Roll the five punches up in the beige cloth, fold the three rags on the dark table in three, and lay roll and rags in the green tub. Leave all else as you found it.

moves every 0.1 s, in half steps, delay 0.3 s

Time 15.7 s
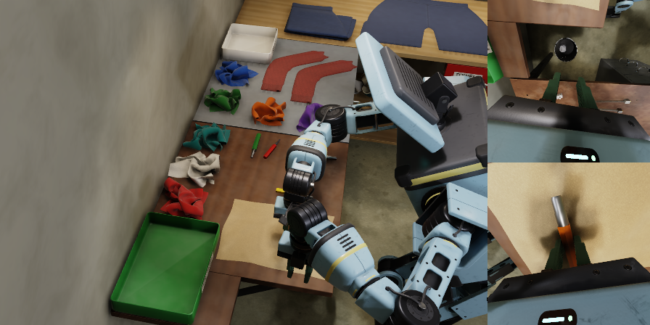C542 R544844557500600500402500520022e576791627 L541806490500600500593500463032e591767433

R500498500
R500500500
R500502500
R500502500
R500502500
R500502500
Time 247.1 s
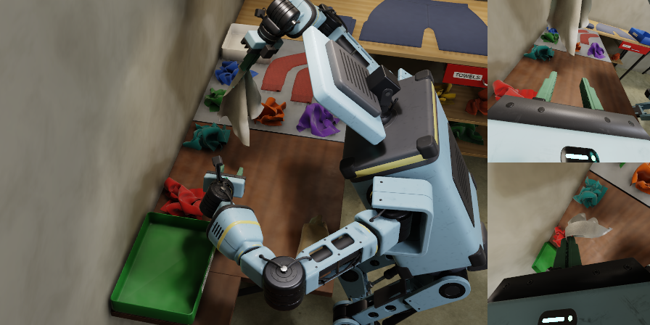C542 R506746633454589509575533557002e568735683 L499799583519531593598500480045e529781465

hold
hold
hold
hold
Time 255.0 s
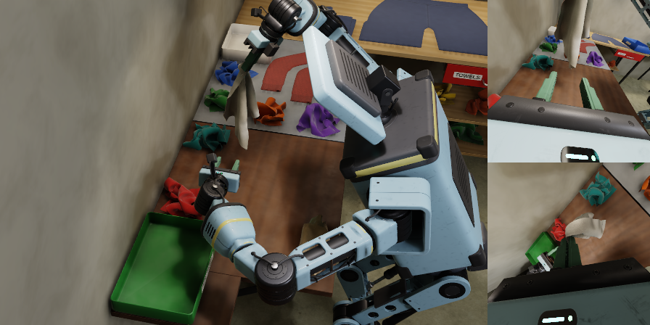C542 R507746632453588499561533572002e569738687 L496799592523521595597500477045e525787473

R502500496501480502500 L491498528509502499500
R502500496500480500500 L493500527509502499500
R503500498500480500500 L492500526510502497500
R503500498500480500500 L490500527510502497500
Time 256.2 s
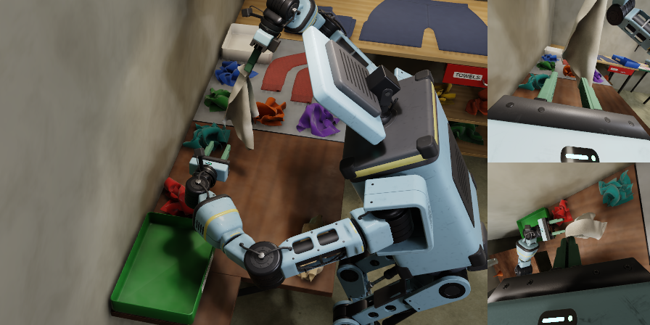C542 R508746630458588478523534591002e569744690 L490798610528500596596500472042e520799493

R502500499500492500500 L496498509503502498500
L499500505
Le497494499
Re505494501
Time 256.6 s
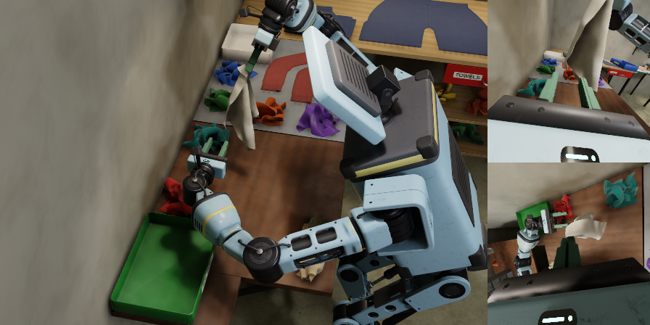C542 R509746630461588474515534593002e569745691 L489798613529495595596500471039e520802499

hold
hold
hold
hold
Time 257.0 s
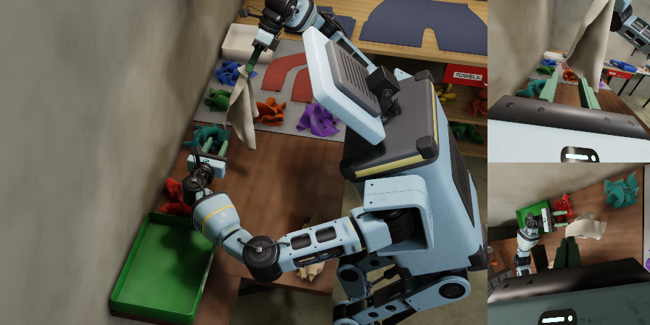C542 R509746630461588474514534593002e569745691 L489798614529495595596500470039e519801499

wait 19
L501500502
L502498511
L503498521
R500500500 L506498534
L511498542
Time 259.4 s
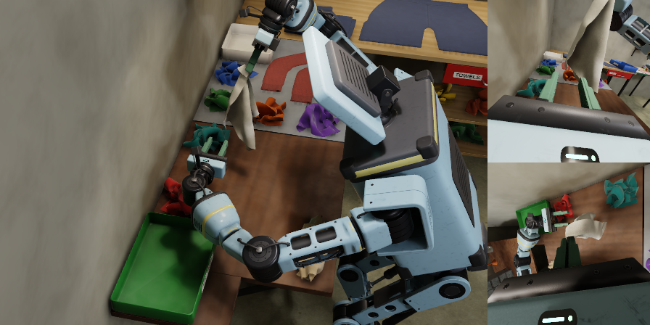C542 R509746630461588474514534593002e570744691 L489798614529495595596500471039e519801499

L513498546
L510498545
L510498545
L512498544
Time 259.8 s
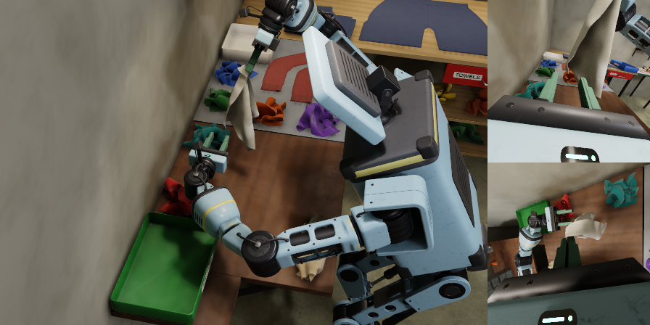C542 R509746630461588474514534593002e570744691 L490797620530495595596500470039e519801505

L511500538
L509500532
L507500524
L506500518
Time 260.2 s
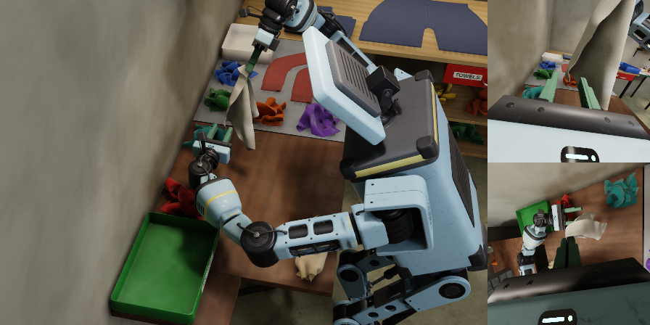C542 R509746630461588474514534593002e570744691 L492797630530495595596500470039e518801513

hold
hold
hold
hold
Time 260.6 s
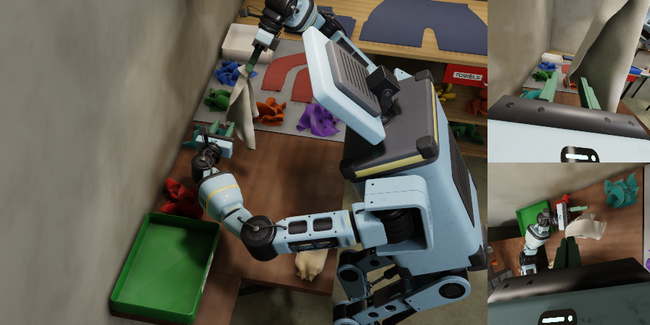C542 R509746630461588474514534593002e570744691 L494797636529495595596500470039e519801517

L500498504501498502491
L502496508501498502461
hold
hold
hold
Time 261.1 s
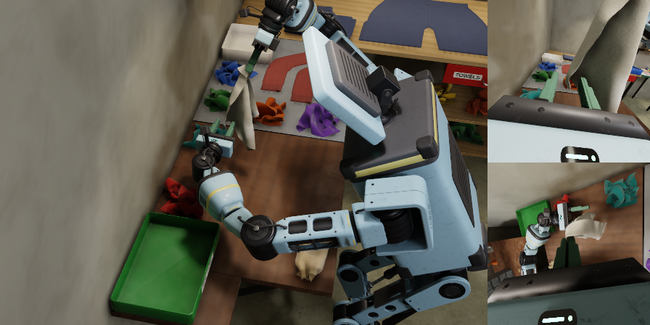C542 R509746630461588474514534593002e570744691 L494796637529495596596501471028e519801518

hold
hold
hold
hold
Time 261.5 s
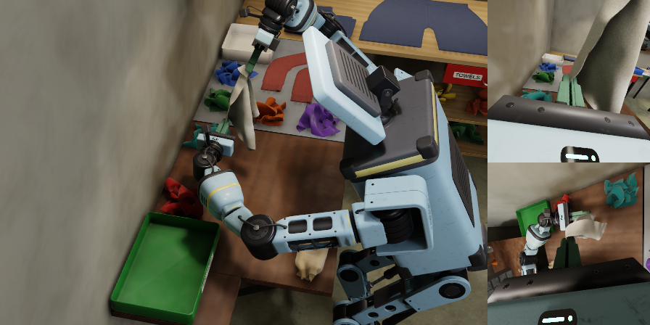C542 R509746630461588474514534593002e570744691 L494796637529495596596501471002e519801518

hold
hold
hold
hold
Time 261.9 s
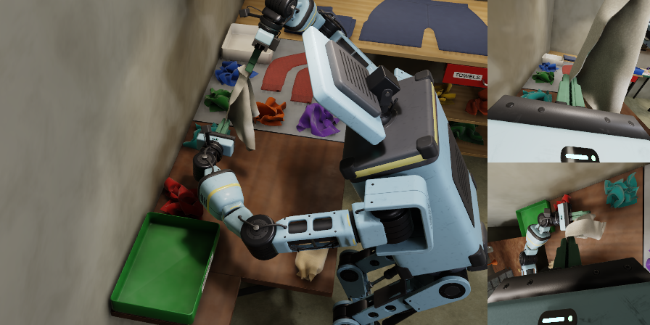C542 R509746630461588474514534593002e570744691 L494796637529495596596501471002e519801518

R500502500504494502500 L499498491494498501500
R501506502506488503500 L500496479489496504500
R502508503511482503500 L498494469483494507500
R503510505513478502500 L499492463478494510500e485440451
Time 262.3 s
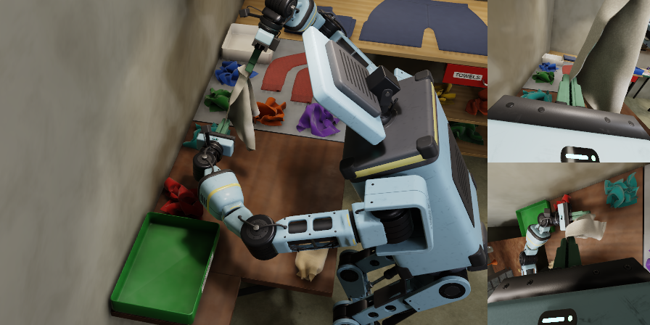C542 R509746630461588474514534593002e570744691 L494796637529495596596501471002e519801518

R503512505514476504500 L499490463477496511500e488428451
R503512505512476505500 L499490463477496511500
R502512508512476505500 L502492464476494510500
R503512505514476504500 L502488464476494510500
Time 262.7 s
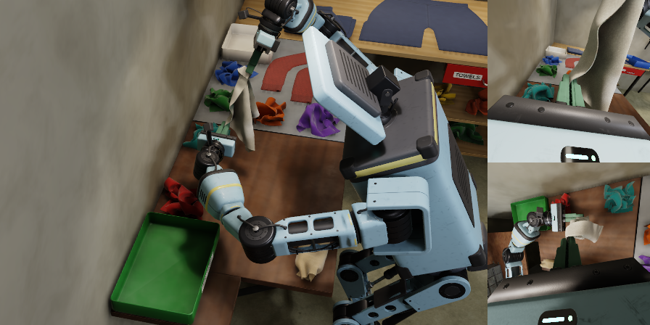C542 R509748630462589475501527596002e569745691 L494795631525507597597502475002e516793509

R503512505514476504500 L500488465477494511500
R503512505514474504500 L500486465477494511500
R503512505514476504500 L502486468476494510500
R503512505514476504500 L504486467477494511500
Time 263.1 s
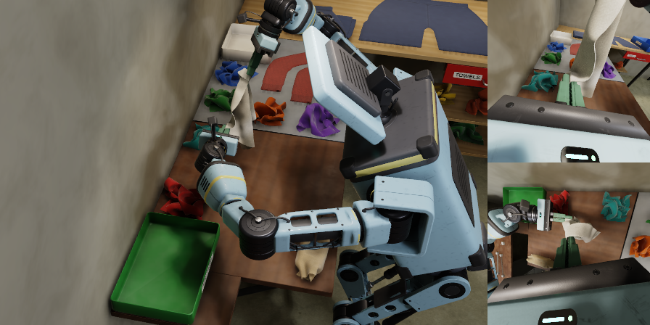C542 R510751632464590477481516597002e569747692 L495793622519528594597506478002e515774498

R503512505514476504500 L505486469477494511500
R503512505512476505500 L503484470476494510500
R502512503512476505500 L503482470476494510500
R500510504514476504500e506494503 L504484472477494511500
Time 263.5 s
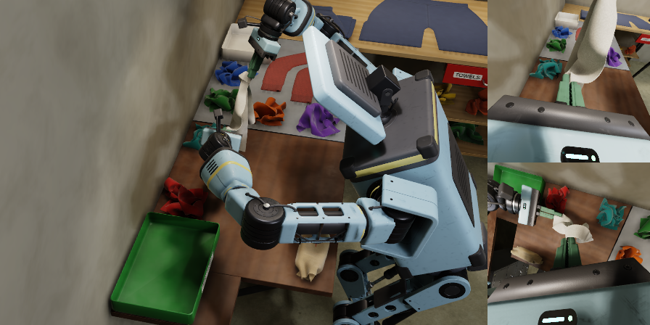C542 R510753633465591480465508593002e569748692 L495790616513543589598510481002e517762495

R502510503514476504500e512486505 L504482472477494511500
R503510505514476504500e510492506 L507480473478494510500
R503512505514476504500e505500504 L506480475477494511500
R503512505512476505500 L506482475476494510500
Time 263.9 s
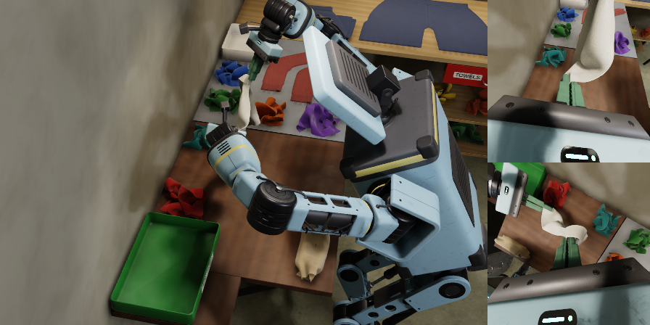C542 R511756634466592483447496585002e570747693 L496787609504561579597515484002e523743493

R503512505511476503500 L506480475476494510500e526454508
R503512505514476504500 L507478477477494511500e522464506
R502512503514476504500 L508478479477494511500e518470508
R502512503514476504500 L508476479477492511500e517472509
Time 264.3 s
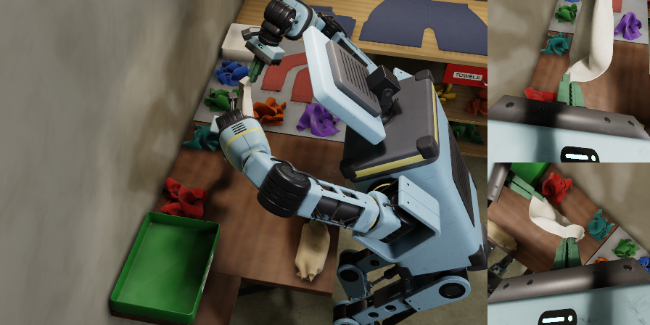C542 R512758635466593485435488575002e571748694 L497783604497572569597519485002e528733494

R503512505514476504500 L507476480477492511500e516476512
R503512505514476504500 L508476482477494511500e514478513
R502512503514476504500 L509474481477494509500e511482515
R500512504512476505500 L510472482478494510500e511482515
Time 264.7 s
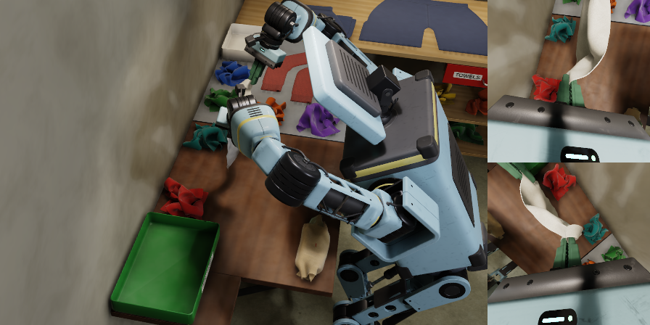C542 R512761636466593488423480560002e571749695 L499778599487582555596524486002e532726496

R503512505512476505500 L510474482477494511500e508486521
R503510505514476504500 L510474485477494511500e509486523
R502510503511480503500 L509476488480494509500e508486521
R501510502510482501500 L508478490482494508500e508488521
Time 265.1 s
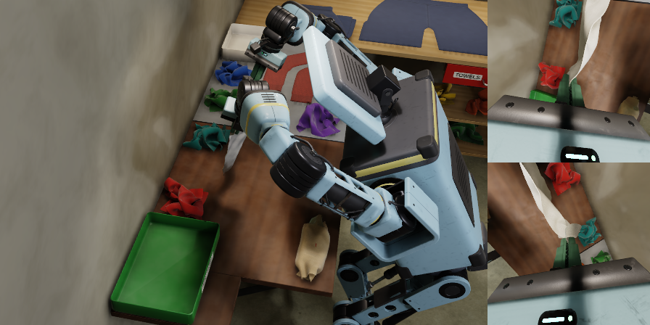C542 R512763636465593490414472543002e571750696 L501773595479589540595529485002e535722498

R501506502508486502500 L507484492487496505500e505492516
R501506502505490501500 L506490494490498503500e502498511
Le499500505
L500498500498500501500
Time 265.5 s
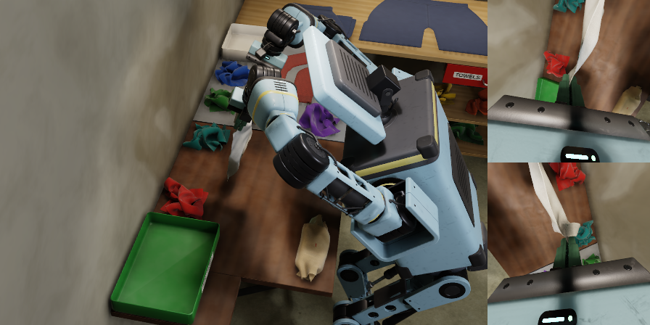C542 R513766637464593493409467525002e572752696 L503767592470593523593534484002e536719503

hold
L500500500
hold
hold
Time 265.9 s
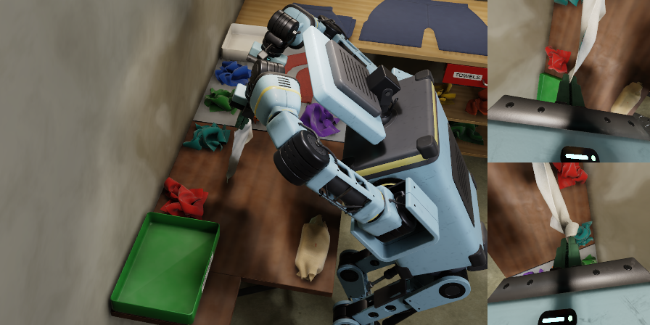C542 R513766638464593493408466522002e572752697 L504766591469593520593534483002e536719504

hold
hold
hold
hold
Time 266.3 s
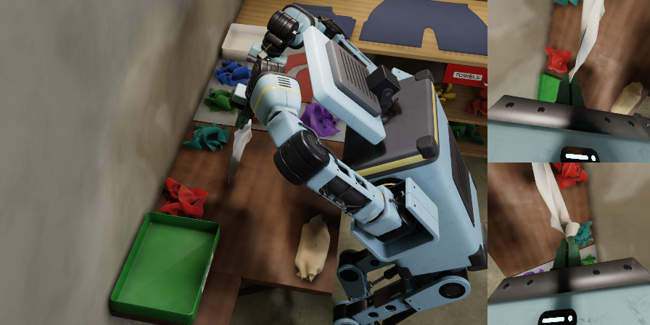C542 R513766638464593493408466522002e572752697 L504766591469593520592534483002e536719504

hold
hold
hold
hold
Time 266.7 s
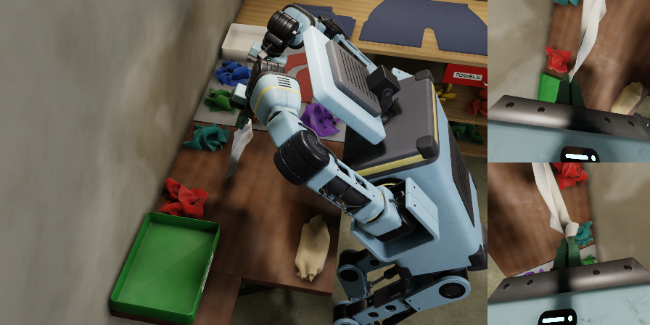C542 R513766638464593493408466522002e572752697 L504766591469593520592534483002e536719504

hold
hold
hold
hold
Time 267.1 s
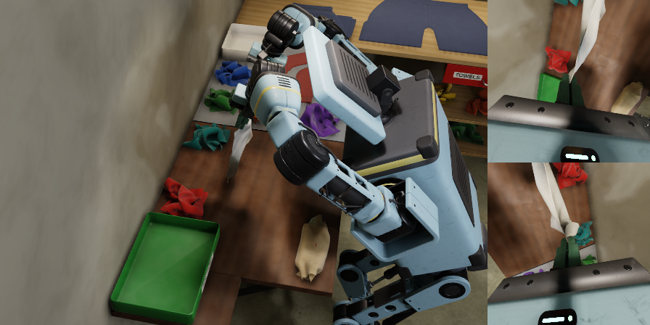C542 R513766638464593493408466522002e572752697 L504766591469593520592534483002e536719504

hold
hold
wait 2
R500500500500500500538
hold
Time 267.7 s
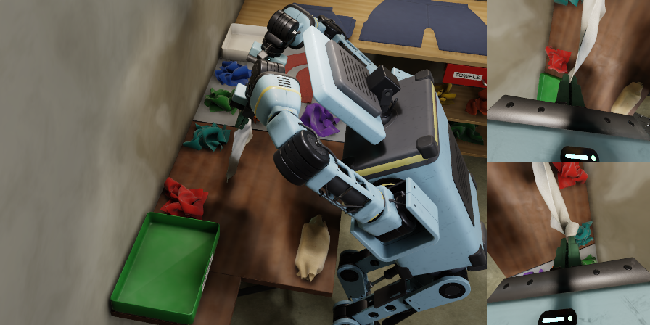C542 R513766638464593493408466522002e572752697 L504766591469593520593534483002e536719504

hold
hold
hold
hold
